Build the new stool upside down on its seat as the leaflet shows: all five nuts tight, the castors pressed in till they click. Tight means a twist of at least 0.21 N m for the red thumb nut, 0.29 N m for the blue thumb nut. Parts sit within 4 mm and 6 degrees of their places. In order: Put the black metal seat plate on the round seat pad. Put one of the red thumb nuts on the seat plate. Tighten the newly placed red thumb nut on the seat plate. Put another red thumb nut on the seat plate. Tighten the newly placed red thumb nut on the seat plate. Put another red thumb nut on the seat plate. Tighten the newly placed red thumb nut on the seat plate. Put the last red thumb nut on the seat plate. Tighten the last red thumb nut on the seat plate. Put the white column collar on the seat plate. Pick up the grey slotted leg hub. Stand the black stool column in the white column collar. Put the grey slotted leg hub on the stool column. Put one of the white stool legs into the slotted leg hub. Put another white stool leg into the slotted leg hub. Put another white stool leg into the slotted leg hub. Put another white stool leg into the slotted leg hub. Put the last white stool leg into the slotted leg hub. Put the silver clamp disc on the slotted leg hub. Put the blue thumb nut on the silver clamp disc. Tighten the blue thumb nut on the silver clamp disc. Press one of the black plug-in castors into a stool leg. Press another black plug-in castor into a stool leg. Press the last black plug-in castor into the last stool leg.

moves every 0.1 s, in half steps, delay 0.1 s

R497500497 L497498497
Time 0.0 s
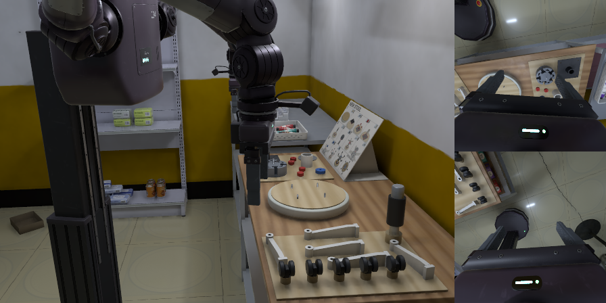C517 R513570433500600500481500402110e450469410 L508590692500600500519500598110e457476655

B500502499
B500507498
R497498500 B499514496
B498521494
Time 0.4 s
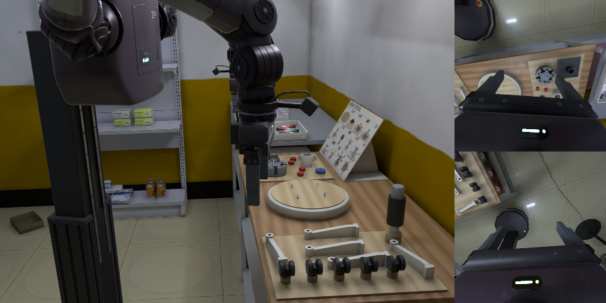C517 R513571434500600500481500402110e450469411 L509589693500600500519500598110e458476656

B498528492
B498534491
B498540489
B498544487
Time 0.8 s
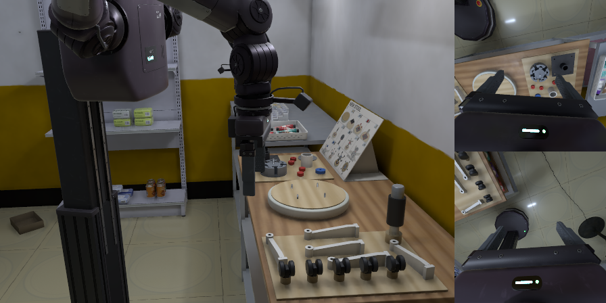C517 R512570445500600500478500402110e448469422 L515589704500600500522500598110e462476667

L499500501 B498548486
B498552485
B497554485
B497556484
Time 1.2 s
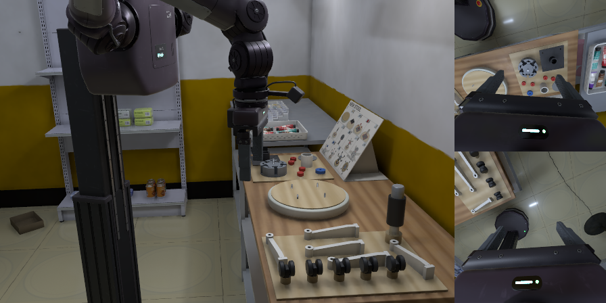C517 R512571463500600500474500403110e447469442 L526589722500600500526500597110e471476686

B497557484
B498557484
B497556484
B497554484
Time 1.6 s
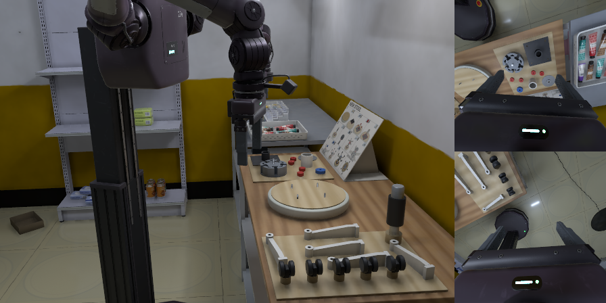C517 R512570484500600500469500405110e446469465 L539590742500600500531500595110e482476708

B497551485
B498548486
B498544488
B498539489
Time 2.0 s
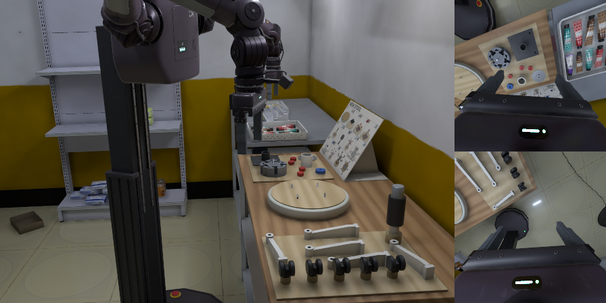C517 R513570502500600500465500406110e446469487 L552590758500600500535500594110e494476728

B498533490
B498527492
B499521494
B499514496
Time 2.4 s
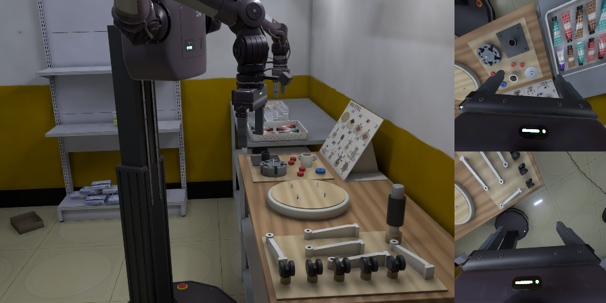C517 R514570513500600500462500407110e447469501 L560590768500600500538500593110e502476740

B500507498
hold
hold
hold
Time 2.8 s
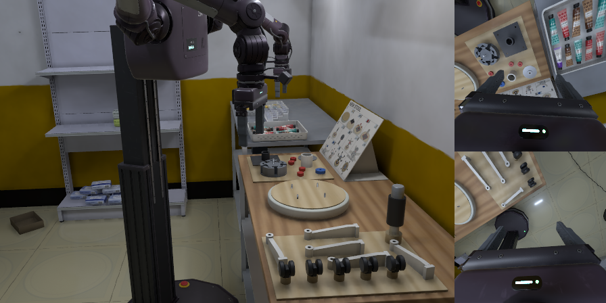C517 R514570515500600500462500408110e447469505 L562590770500600500538500592110e504475744

hold
hold
R497500503
R497510500e504512501 L497510500e503512500
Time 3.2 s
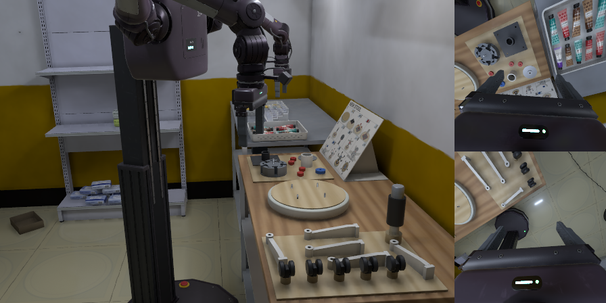C517 R514570515500600500462500408110e447469505 L562590770500600500538500592110e504476744

R497528497e504528501 L497524497e503530500
R496542496e504540501 L496538496e501544501
R497548497e506544500 L497546497e503550503
R499548499e507544499 L496548499e504548501
